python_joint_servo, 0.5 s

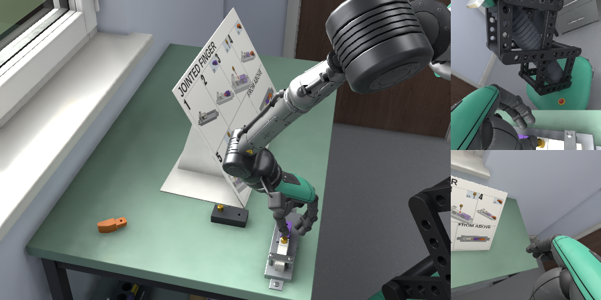R joints 117 14 -78 114 -100 104 -83, 357 74 400, 0 0 -100, 100 0 0, 96, tips 15 -12 123, 21 106 124, 4 106 125, -13 107 122, -28 104 102. L joints 15 113 -64 109 145 -57 -139, 183 439 61, -1 -1 -100, 26 96 -1, 14, tips 14 -32 124, 24 -61 125, 6 -62 125, -10 -40 66, -21 -39 60. Torso joints 272. Base. Camera -305 963 779, 64 -47 -61, -58 -81 2
right.servo_j([2.046, 0.242, -1.359, 1.991, -1.752, 1.807, -1.445])
right.gripper.move(0.096)
right.move_thumb(0.015, -0.012, 0.123)
right.move_index(0.021, 0.106, 0.124)
right.move_middle(0.004, 0.106, 0.125)
right.move_ring(-0.013, 0.107, 0.122)
right.move_little(-0.028, 0.104, 0.102)
left.servo_j([0.270, 1.966, -1.109, 1.910, 2.532, -0.993, -2.419])
left.gripper.move(0.014)
left.move_thumb(0.014, -0.032, 0.124)
left.move_index(0.024, -0.061, 0.125)
left.move_middle(0.006, -0.062, 0.125)
left.move_ring(-0.010, -0.040, 0.066)
left.move_little(-0.021, -0.039, 0.060)
torso.move(0.272)
base.move(0.000, 0.000, 0.000)

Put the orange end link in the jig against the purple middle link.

right.servo_j([2.046, 0.244, -1.359, 1.993, -1.752, 1.807, -1.444])
left.servo_j([0.281, 1.984, -1.107, 1.917, 2.541, -1.009, -2.419])
left.gripper.move(0.030)
left.move_thumb(0.015, -0.022, 0.124)
left.move_index(0.024, -0.071, 0.125)
left.move_middle(0.006, -0.071, 0.125)
left.move_ring(-0.010, -0.040, 0.065)
left.move_little(-0.021, -0.039, 0.059)
